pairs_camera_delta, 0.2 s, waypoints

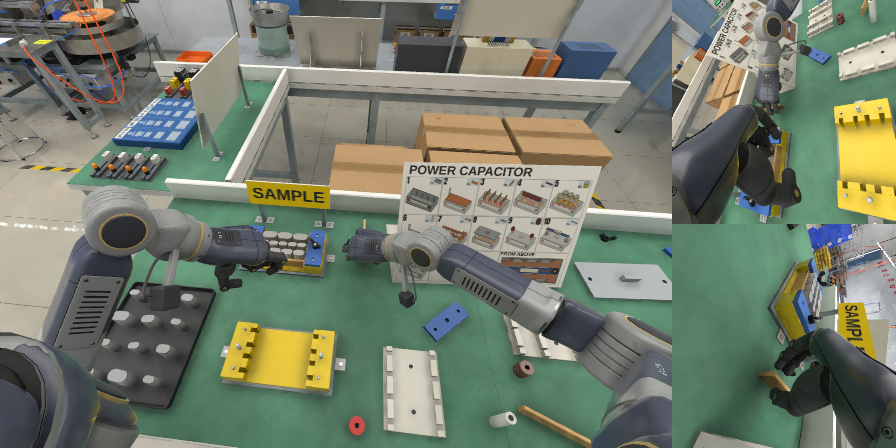R 70 82 738, 3 17 98, -99 -11 5, 23, tips 15 28 124, 24 66 125, 6 66 125, -10 41 66, -21 39 59. L -146 101 514, 0 63 77, -91 31 -26, 26, tips 16 -18 106, 16 -76 108, 6 -43 74, -10 -40 66, -21 -39 60. Base. Head 6 50. Camera 651, 0 -64 -77

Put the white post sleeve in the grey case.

R: position x=+0 y=-2 z=-14 rotation rx=+0.0 ry=+0.1 rz=+0.0 grip=+1 thumb thumb_x=+0 thumb_y=+0 thumb_z=+0 index index_x=+0 index_y=+0 index_z=+0 middle middle_x=+0 middle_y=+0 middle_z=+0 ring ring_x=+0 ring_y=+0 ring_z=+0 little little_x=+0 little_y=+0 little_z=+0 | L: position x=+0 y=+0 z=+0 grip=+1 thumb thumb_x=+0 thumb_y=+0 thumb_z=+0 index index_x=+0 index_y=+0 index_z=+0 middle middle_x=+0 middle_y=+0 middle_z=-1 ring ring_x=+0 ring_y=+0 ring_z=+0 little little_x=+0 little_y=+0 little_z=+0 | base forward=+0 left=+0 turn_left=+0.0
